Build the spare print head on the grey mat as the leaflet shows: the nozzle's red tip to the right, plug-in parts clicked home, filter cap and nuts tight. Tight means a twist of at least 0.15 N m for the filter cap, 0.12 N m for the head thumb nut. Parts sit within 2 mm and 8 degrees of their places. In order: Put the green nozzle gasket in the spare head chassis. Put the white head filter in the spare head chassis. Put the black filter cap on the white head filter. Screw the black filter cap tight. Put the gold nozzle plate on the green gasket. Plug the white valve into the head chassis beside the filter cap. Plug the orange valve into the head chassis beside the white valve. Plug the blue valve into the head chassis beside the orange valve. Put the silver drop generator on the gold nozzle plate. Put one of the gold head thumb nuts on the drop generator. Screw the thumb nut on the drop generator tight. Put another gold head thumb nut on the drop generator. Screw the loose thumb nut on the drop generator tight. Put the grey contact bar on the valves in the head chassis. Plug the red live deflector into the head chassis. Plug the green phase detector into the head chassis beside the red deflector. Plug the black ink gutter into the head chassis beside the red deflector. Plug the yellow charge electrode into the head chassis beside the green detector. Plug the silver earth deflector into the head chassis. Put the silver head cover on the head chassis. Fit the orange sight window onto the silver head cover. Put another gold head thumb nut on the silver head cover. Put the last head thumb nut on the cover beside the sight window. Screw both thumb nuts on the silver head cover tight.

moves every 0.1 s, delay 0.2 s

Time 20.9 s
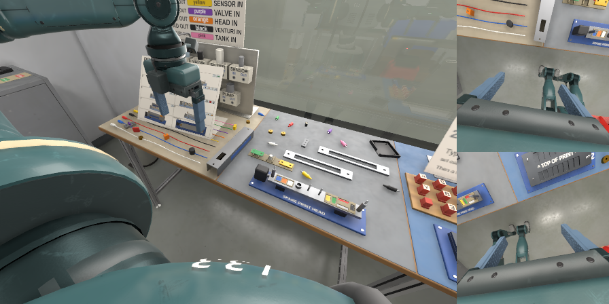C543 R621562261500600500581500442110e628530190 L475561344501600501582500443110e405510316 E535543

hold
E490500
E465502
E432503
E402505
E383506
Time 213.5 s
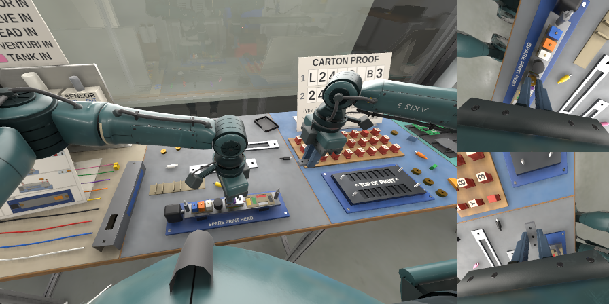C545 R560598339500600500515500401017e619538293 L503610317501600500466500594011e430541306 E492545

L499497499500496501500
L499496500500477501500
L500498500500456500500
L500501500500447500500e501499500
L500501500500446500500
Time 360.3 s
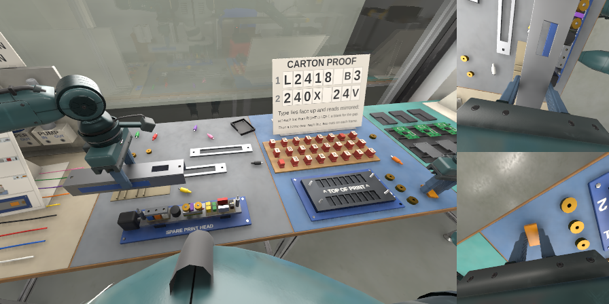C545 R663626331499600500401499514023e632546269 L440594323500600500515500401049e382533275 E492545

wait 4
R500485500 L517499502
R499469501500498500500 L537498504
R497461502500492500500 L553497506
R490461504500486500500 L561497507e542496539
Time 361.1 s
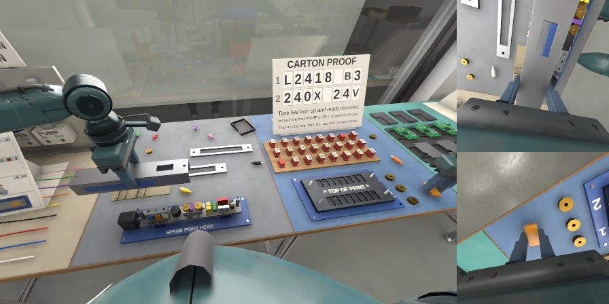C545 R663619332500600500401500513023e633544266 L448594323500600500515500401049e387533280 E492545

R470471510500481500500 L558498506e543494534
R451484517499478500500 L547501505
R441489521499476500500 L528508503
R439490522500476501500 L511514501
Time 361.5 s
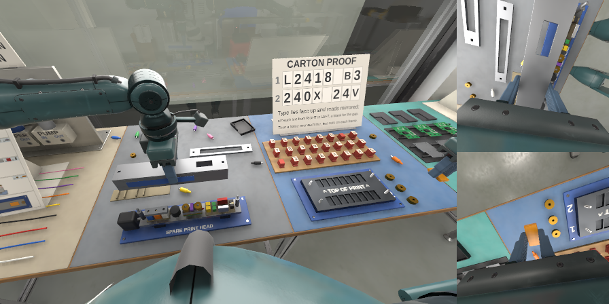C545 R651606336500600500401500486023e633542264 L472593326500600500515500401049e404532295 E492545

R440491520500477501500 L502511500
R439491520500477501500 L500505500
R439491520500476501500
R439491519500476500500e489500528 L500500500
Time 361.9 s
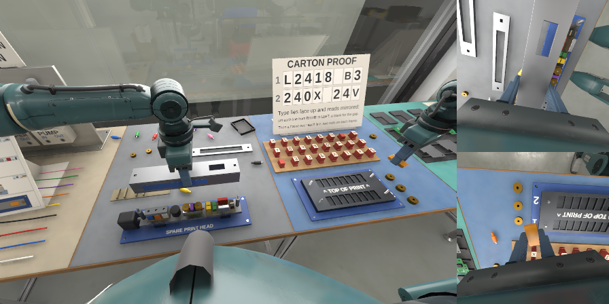C545 R624601345500600500413500451023e631543271 L475597326500600500515500401049e407534297 E492545

R441492510500477500500e490497523
R442493501500477501500
R445496490500478501500
R450498481500479500500
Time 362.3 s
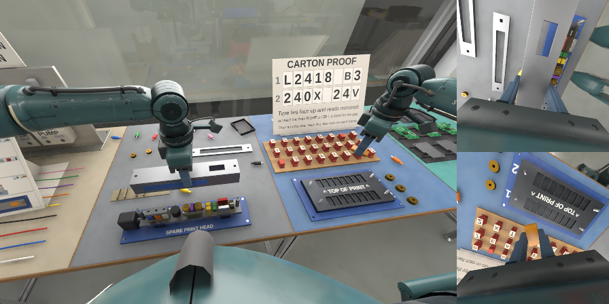C545 R594598350500600500440500420023e627543282 L475598326500600500515500401049e407534297 E492545

R453499475500480500500
R455500472499480501500
R455501471499481501500
R455500471499481501500
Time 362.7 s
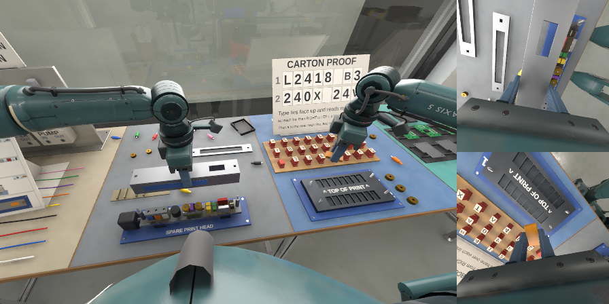C545 R573598339500600500467500405023e625543284 L475598326500600500515500401049e407534297 E492545

R455500471500481500500e490498516
R456500471500481500500
R458499473499482501500
R462500476499484501500
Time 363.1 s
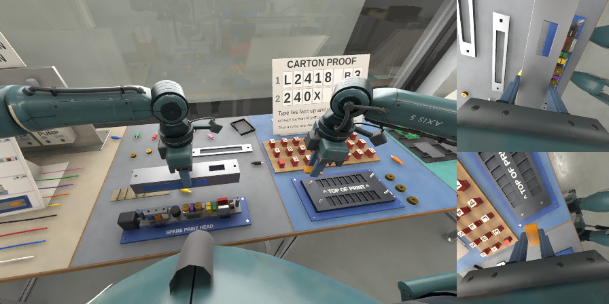C545 R555598327501600501493501400023e621543291 L475598326500600500515500401049e407534297 E492545

R471500481500487500500
R481500487500491500500
R490500494
hold
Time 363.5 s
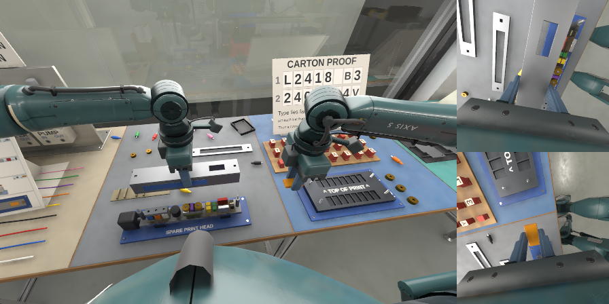C545 R542597318500600500514500401023e614544299 L475598326500600500515500401049e407534297 E492545

R500500500
hold
L500499498
L502499487
L504498475500500501500
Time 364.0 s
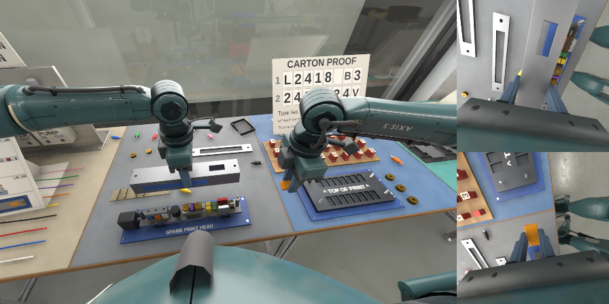C545 R541597318500600500514500401023e614544299 L475598326501600500515500401049e407534297 E492545

L504498468
L504500469
L503510480
L501520491e500508501
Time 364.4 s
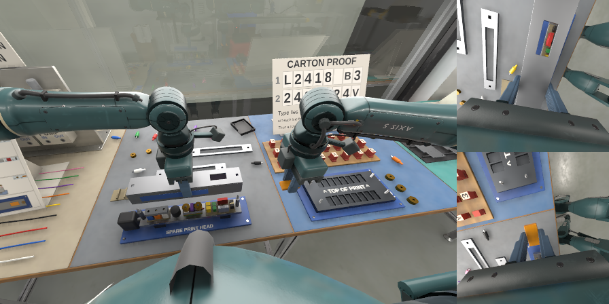C545 R541598318500600500514500401023e614544299 L477598313500600500515500401049e405534296 E492545

L501522497e502509502
R500500500500499500500 L500517499e501507501
L500511500
L500504500
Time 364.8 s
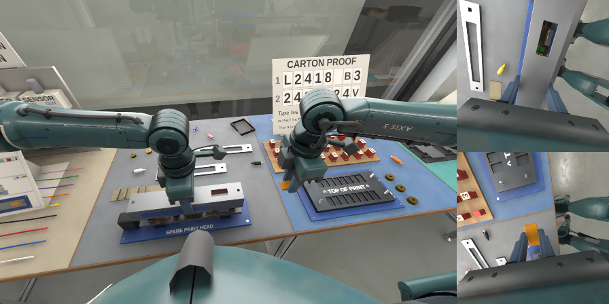C545 R541598318500600500514500401023e614545299 L478606311500600500515500401049e406538296 E492545

L500501500
hold
hold
hold
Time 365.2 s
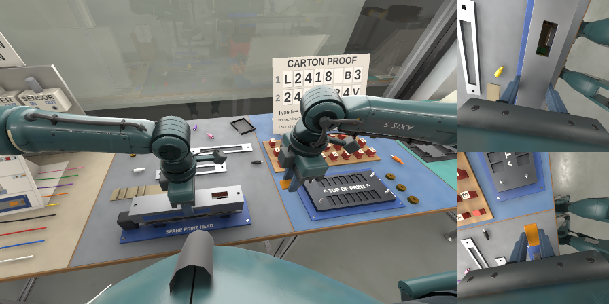C545 R541597318500600500514500401023e614544299 L478607311500600500515500401049e406538296 E492545

hold
L500501500
L500503500
L500504500
L500505500
L500505500
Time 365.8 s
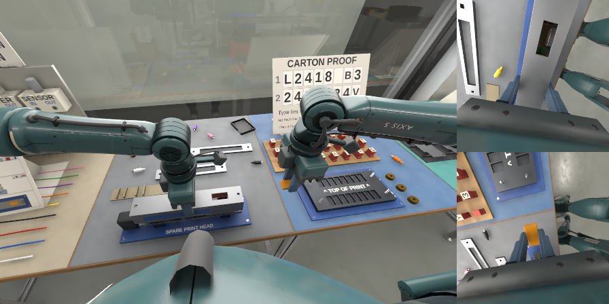C545 R541597318500600500514500401023e614544299 L478608311500600500515500401049e406538297 E492545

L500505500500500500500
L500506500
L501505500
L500505500
